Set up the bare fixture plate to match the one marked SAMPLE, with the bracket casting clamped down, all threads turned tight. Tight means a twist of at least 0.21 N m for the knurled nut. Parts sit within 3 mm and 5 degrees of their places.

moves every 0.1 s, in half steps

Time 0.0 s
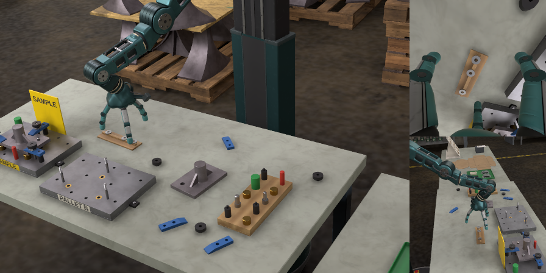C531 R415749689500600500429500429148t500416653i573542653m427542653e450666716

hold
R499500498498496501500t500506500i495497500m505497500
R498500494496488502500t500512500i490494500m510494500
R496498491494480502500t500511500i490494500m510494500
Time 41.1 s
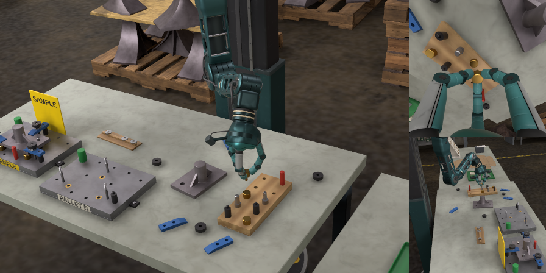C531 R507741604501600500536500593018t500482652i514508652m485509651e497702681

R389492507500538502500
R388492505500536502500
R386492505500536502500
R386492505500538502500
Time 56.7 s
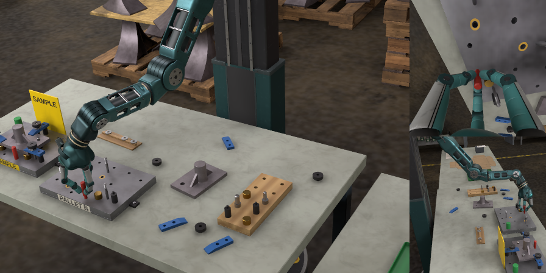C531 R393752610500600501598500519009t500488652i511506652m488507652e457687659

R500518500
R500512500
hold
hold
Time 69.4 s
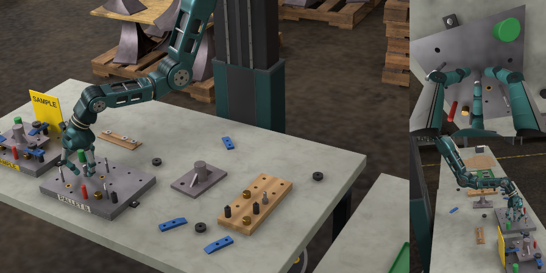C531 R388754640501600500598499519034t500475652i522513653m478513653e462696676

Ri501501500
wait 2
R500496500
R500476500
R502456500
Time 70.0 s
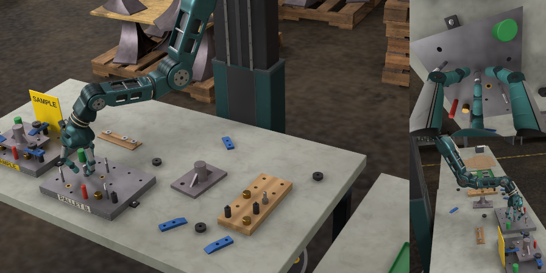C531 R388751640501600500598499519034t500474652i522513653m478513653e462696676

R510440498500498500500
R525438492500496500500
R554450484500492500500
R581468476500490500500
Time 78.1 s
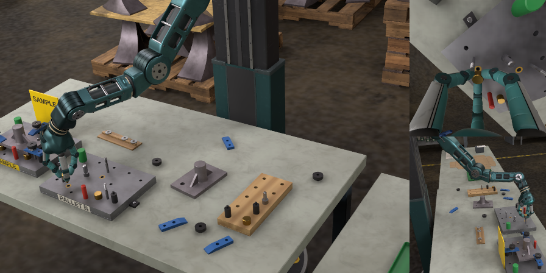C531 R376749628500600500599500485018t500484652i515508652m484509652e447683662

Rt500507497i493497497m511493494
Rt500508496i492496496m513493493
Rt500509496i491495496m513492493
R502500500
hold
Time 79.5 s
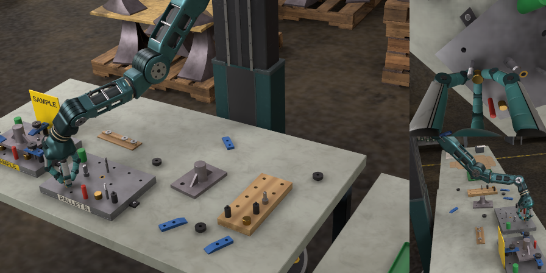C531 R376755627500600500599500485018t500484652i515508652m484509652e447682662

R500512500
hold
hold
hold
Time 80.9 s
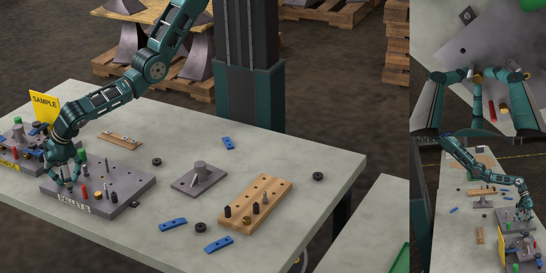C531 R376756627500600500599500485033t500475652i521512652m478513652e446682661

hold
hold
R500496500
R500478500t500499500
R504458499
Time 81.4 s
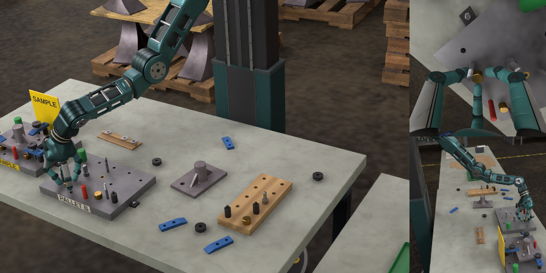C531 R376755627500600500599500485034t500475652i522513652m478513652e447682662

R525448494500498500500
R551450489500496500500
R578466482502492500500
R596478478502490500500
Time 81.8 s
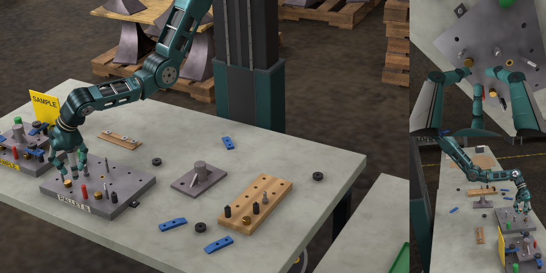C531 R385745625499600500599500488034t500474652i522513652m478513652e455688664

R607488476502488498500
R611492473500488498500
R611494473500488498500
R611494475500488498500
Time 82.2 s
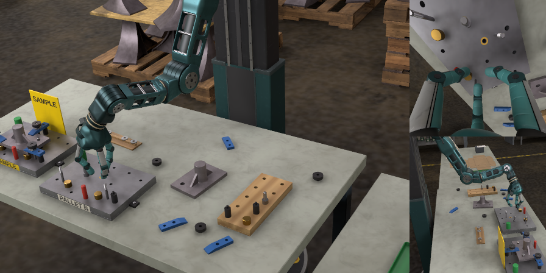C531 R407743620500600500600500496034t500474652i522513652m478513652e469696668

R609494475500488498500
R611494475502486498500
R611494473502488498500
R609494473500488500500
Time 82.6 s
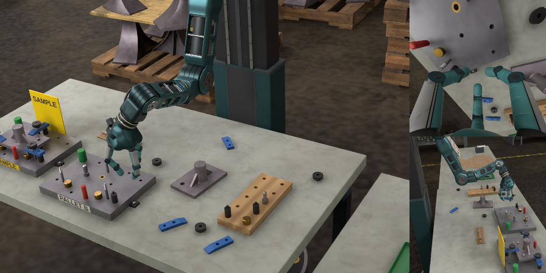C531 R430741614500600500600500505034t500474652i522513652m478513652e480699671

R609494473500488498500
R609492475500488498500
R611492475500488498500
R609492473500488498500
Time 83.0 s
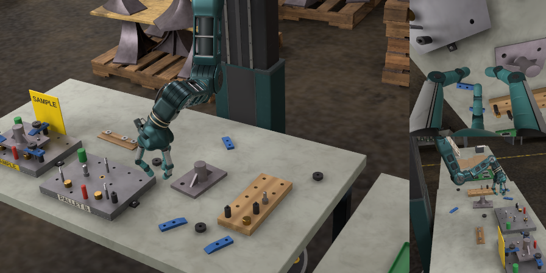C531 R453740609500600500599501513034t500474652i522513652m478513652e487701673

R609494473502488498500
R609492473502488498500
R611492473500486498500
R609492473500488498500
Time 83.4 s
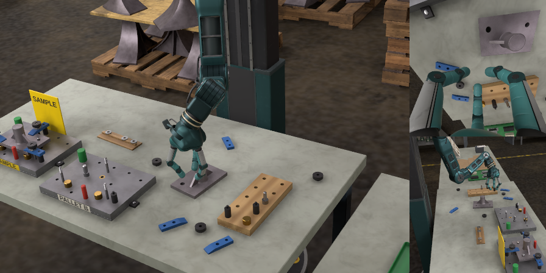C531 R475738603500600500597500522034t500474652i522513652m478513652e493700671

R609492475500488498500
R609492475500488500500
R609492473500488500500
R609494473502488498500
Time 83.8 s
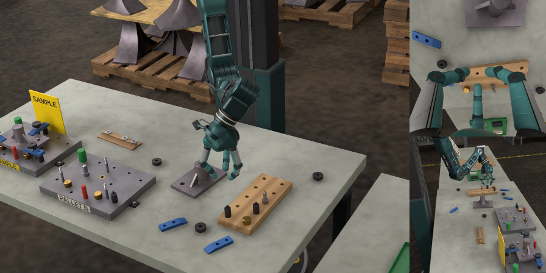C531 R498737598499600500595501530034t500474652i522513652m478513652e500698665

R607498476502488498500
R601504477500488498500
R582518481500490498500
R557528487500494498500
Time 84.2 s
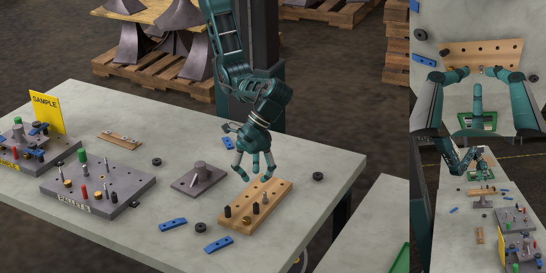C531 R518738593500600500593500538034t500474652i522513652m478513652e509694659

R527530494
R508526498
R500518500
R498512500
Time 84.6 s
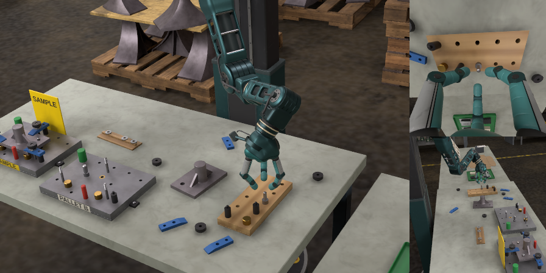C531 R522743592500600500592500539034t500474652i522513652m478513652e510694658

hold
R500502500
hold
hold
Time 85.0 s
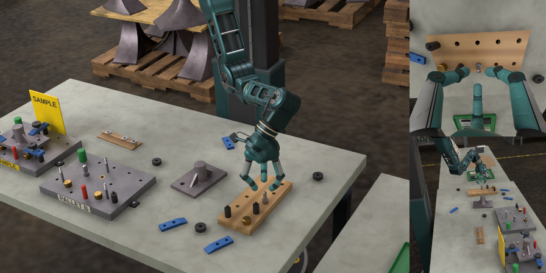C531 R522744592500600500592500539034t500474652i522513652m478513652e510694658

R500516502t500502500i498499500m502499500
R501534504t500504500i496498500m504498500
R501544504
R502540502t500504500i496498500m504498500
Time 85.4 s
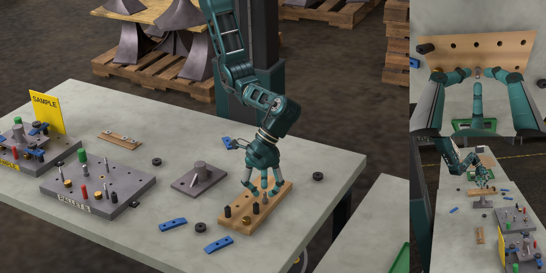C531 R522751593500600500592500539027t500478652i519511652m481511652e510694659

R502532500t500501500i499500500m501499500
R500522500t500504499i495497498m506497498
Rt500501500i499499500m501499500
Rt500501500i498499499m503498499
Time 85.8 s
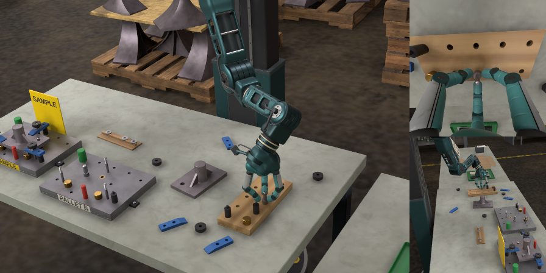C531 R522754593500600500592500539020t500480652i516509651m485509652e510694659

R500500500t500504499i494497498m506497498
Rt500500501i500500501m501500500
Rt500500501m500500501
Rt500503501i499499502m501499502
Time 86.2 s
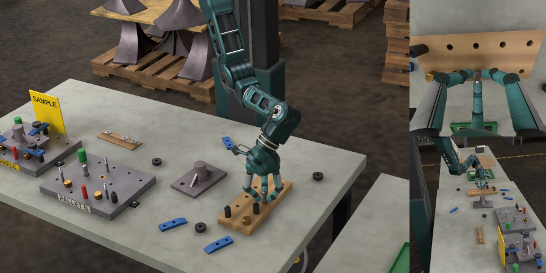C531 R522755593500600500592500539018t500481653i515509652m486508652e510694659

Rt500505500
Rt500505500i496498500m504498500
Rt500505500i495497500m505497500
Rt500505500i495497500m505497500
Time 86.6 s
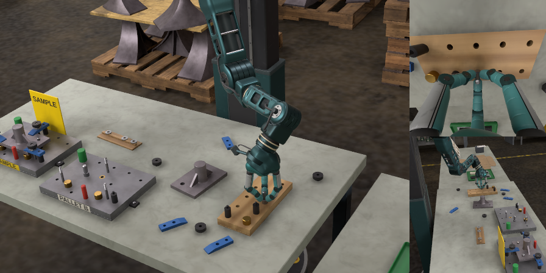C531 R522754593501600500592500539008t500487653i511506653m489506653e510694659

Rt500505500i495497500m501500500
Rt500502499i497498498m504498498
Rt500505497i493496495m509495494
Rt500507496i491495494m512493493
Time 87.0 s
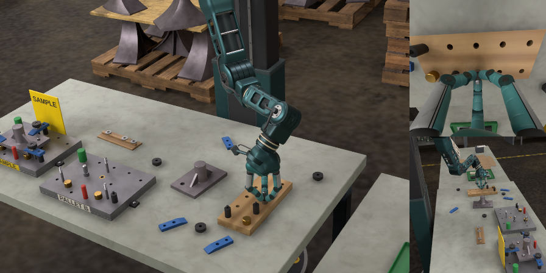C531 R522755593501600500592500539005t500489653i509505653m490506653e510694659

R500498500
R498480500
R496460501
R481450506
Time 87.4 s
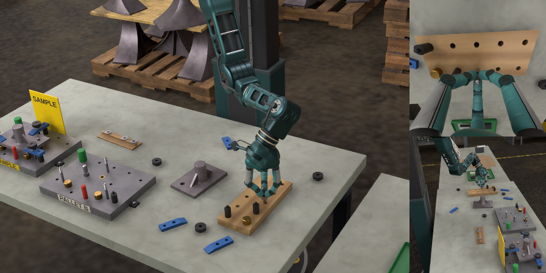C531 R522749593501600500592500539005t500489652i509505653m490505653e510694659

R462452513
R435464519t500508496i489494494m512493494
R413478524t500509495i488493492m513493492
R400488529t500506497i491495495m510494495
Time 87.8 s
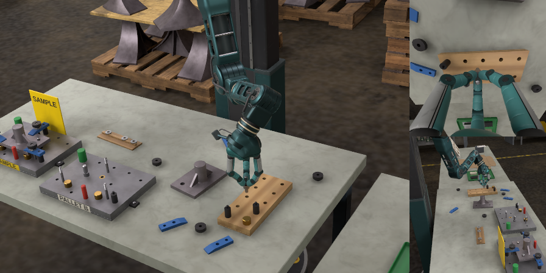C531 R507743597501600500592499539004t500490652i509505652m491505653e504697664

R394492530
R392494531
R392496531t500507496i490495494m511494493
R392496531t500506497i491495495m510494494
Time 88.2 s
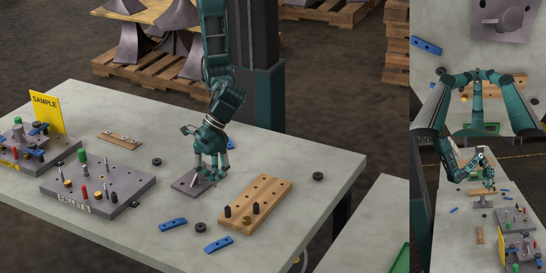C531 R485742603501600500592499539005t500489652i509505652m491505653e496701673

R392494531
R392494531
R392494531t500507497i490495495
R393494533t500506497i491495495
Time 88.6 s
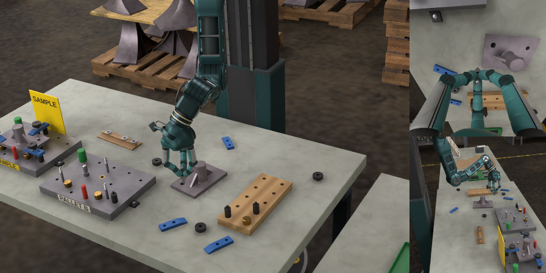C531 R463741610501600500592499539005t500489652i509505653m491505653e491702679

R393494533t500507496i490495494m511494493
R392494531t500508496i489494493m512493493
R392494529t500509495i487493492m513492492
R392494529i487493492
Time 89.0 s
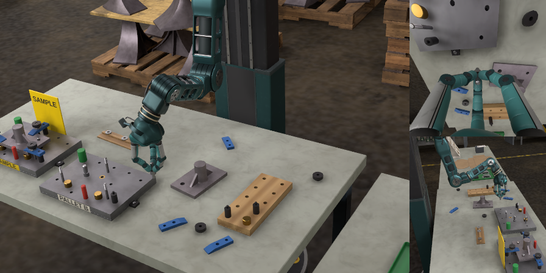C531 R441739617501600500592499539004t500489652i509505652m491505653e486702679

R392494531i487493493
R392494531i487493493
R394498530
R402508528
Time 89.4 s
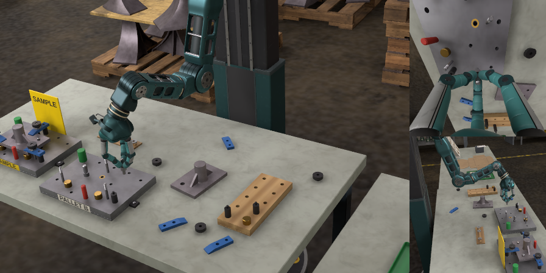C531 R419739623501600500592499539004t500490652i509505653m491505653e478700677

R417518525
R446528516
R475532508
R494528501
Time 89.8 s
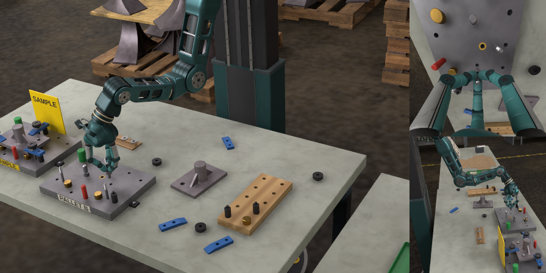C531 R409745626501600500592499539004t500490652i509505653m491505653e473699676

R500518500t500507497i489495494m512494494
R500510500t500505498i491496495m510495495
R500506500i491496495
R500504500t500506497i491496495
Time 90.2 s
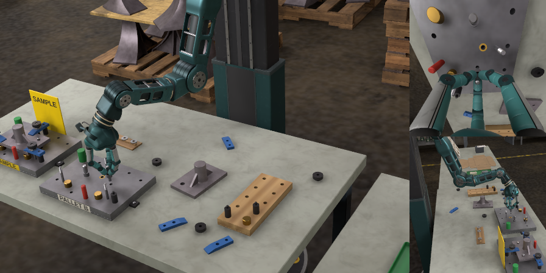C531 R409747626500600500592500539005t500489652i509505653m491505653e474699676

Ri491496495
hold
hold
R502502500
R502506498
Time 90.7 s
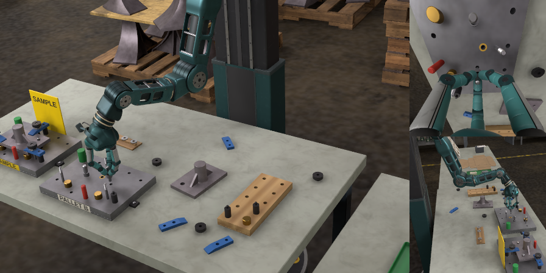C531 R409747626500600500592500539005t500489652i509505653m491505653e474699677

R500514498
R500520500
R500524502
R500524500
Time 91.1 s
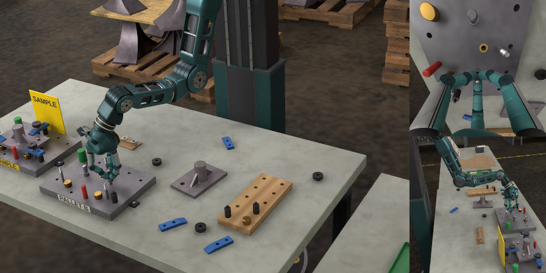C531 R409750626501600500592499539005t500489652i509505653m491505653e474700677

R500518500
R500512500
hold
R500502500
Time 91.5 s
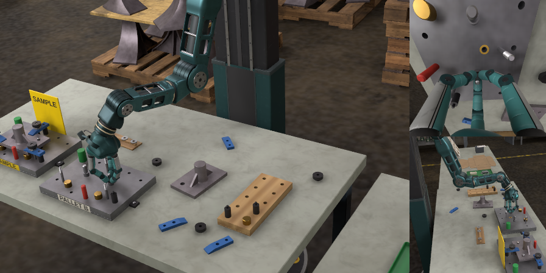C531 R409754626500600500592500539005t500489652i509505653m491505653e474700677

Rt500507497i489495494m511493494
Rt500506497i491496495m510494494
Rt500505498i493497496m508495496
Rt500502499i497499499m503498499
Rt500499500i501500500m499500500
Rt500499500i501501500m499501500
Rt500498500i502501500m498501500
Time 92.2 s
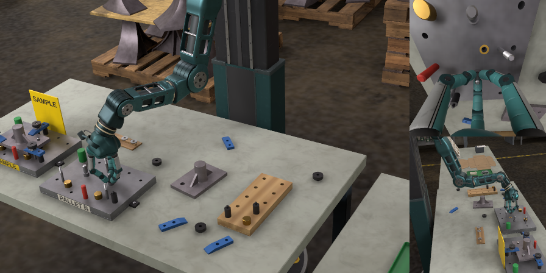C531 R409754626500600500592500539008t500488653i510506653m489506653e474700677

Rt500498500i502501500m498501500
Rt500494500i505503500m494503500
Rt500490500i509505500m489506499
Rt500492500m492505500
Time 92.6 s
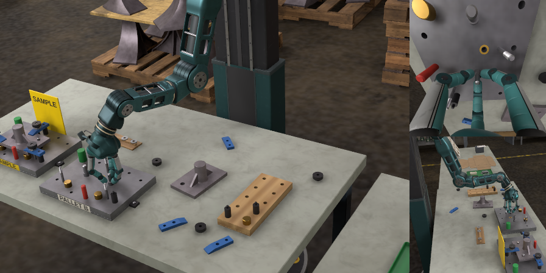C531 R409754626500600500592500539019t500482653i515508653m485509653e474700677

Rm495503500
hold
hold
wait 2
R500496500
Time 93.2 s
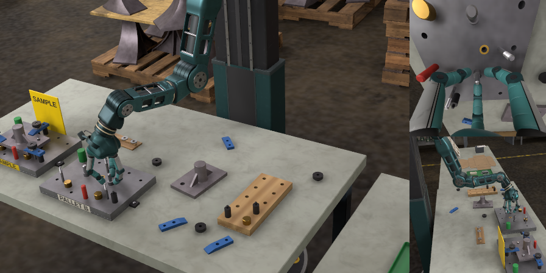C531 R409754626500600500592500539029t500477653i520512653m480512653e474700677

R500478500
R504458499
R523448491
R549450481
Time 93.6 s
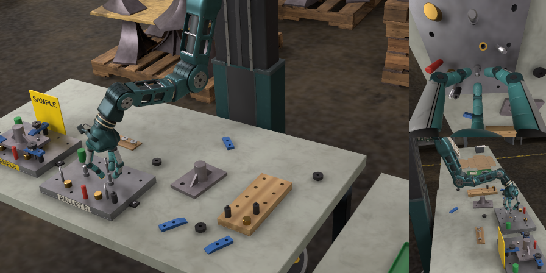C531 R411747625500600500592500539029t500477653i520512653m480512653e475700677

R573464469
R590478463
R602488461
R603492458
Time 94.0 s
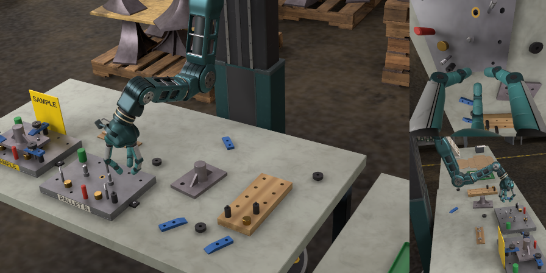C531 R428741618500600500592500539029t500477653i520512653m480512653e481701677

R605494458
R603494458
R603492458
R603492458
